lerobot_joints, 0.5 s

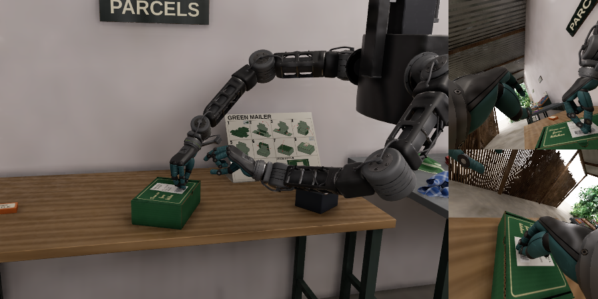R joints 91 32 -134 68 -10 13 115, 670 -188 94, 6 14 -99, 76 64 14, 0, tips 16 47 123, 25 52 126, 6 52 124, -10 43 56. L joints 44 25 -84 91 112 54 -53, 605 -40 209, 82 -42 -40, -44 0 -90, 19, tips 15 -23 124, 15 -70 125, 6 -44 74, -10 -41 66. Torso joints 410. Base. Camera 885 1236 597, -24 -94 -25, -97 24 3
{"right_j1.pos": 90.8, "right_j2.pos": 31.6, "right_j3.pos": -134.1, "right_j4.pos": 67.6, "right_j5.pos": -9.5, "right_j6.pos": 13.4, "right_j7.pos": 114.6, "right_grip.pos": 0, "right_thumb_x.pos": 15.5, "right_thumb_y.pos": 47.5, "right_thumb_z.pos": 123.2, "right_index_x.pos": 24.5, "right_index_y.pos": 52.3, "right_index_z.pos": 125.9, "right_middle_x.pos": 6.0, "right_middle_y.pos": 51.9, "right_middle_z.pos": 123.9, "right_ring_x.pos": -9.9, "right_ring_y.pos": 43.1, "right_ring_z.pos": 55.8, "left_j1.pos": 44.2, "left_j2.pos": 25.5, "left_j3.pos": -83.5, "left_j4.pos": 91.0, "left_j5.pos": 111.8, "left_j6.pos": 53.6, "left_j7.pos": -53.1, "left_grip.pos": 19, "left_thumb_x.pos": 15.3, "left_thumb_y.pos": -23.3, "left_thumb_z.pos": 124.0, "left_index_x.pos": 15.5, "left_index_y.pos": -70.0, "left_index_z.pos": 125.4, "left_middle_x.pos": 6.2, "left_middle_y.pos": -43.9, "left_middle_z.pos": 73.9, "left_ring_x.pos": -10.0, "left_ring_y.pos": -40.6, "left_ring_z.pos": 65.8, "t1.pos": 409.6, "forward.pos": 0.0, "left.pos": 0.0, "turn_left.pos": 0.0}

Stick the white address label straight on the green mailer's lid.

{"right_j1.pos": 96.2, "right_j2.pos": 35.0, "right_j3.pos": -139.2, "right_j4.pos": 84.2, "right_j5.pos": -9.4, "right_j6.pos": 2.7, "right_j7.pos": 115.7, "right_grip.pos": 0, "right_thumb_x.pos": 16.3, "right_thumb_y.pos": 54.2, "right_thumb_z.pos": 120.4, "right_index_x.pos": 22.2, "right_index_y.pos": 45.7, "right_index_z.pos": 123.6, "right_middle_x.pos": 5.8, "right_middle_y.pos": 48.0, "right_middle_z.pos": 122.3, "right_ring_x.pos": -9.9, "right_ring_y.pos": 43.3, "right_ring_z.pos": 56.5, "left_j1.pos": 44.1, "left_j2.pos": 25.6, "left_j3.pos": -83.5, "left_j4.pos": 91.2, "left_j5.pos": 111.9, "left_j6.pos": 53.7, "left_j7.pos": -53.3, "left_grip.pos": 20, "left_thumb_x.pos": 15.2, "left_thumb_y.pos": -23.1, "left_thumb_z.pos": 123.8, "left_index_x.pos": 15.4, "left_index_y.pos": -70.2, "left_index_z.pos": 125.4, "left_middle_x.pos": 6.2, "left_middle_y.pos": -43.9, "left_middle_z.pos": 74.0, "left_ring_x.pos": -10.0, "left_ring_y.pos": -40.6, "left_ring_z.pos": 65.9, "t1.pos": 409.5, "forward.pos": -0.1, "left.pos": 0.0, "turn_left.pos": 0.0}
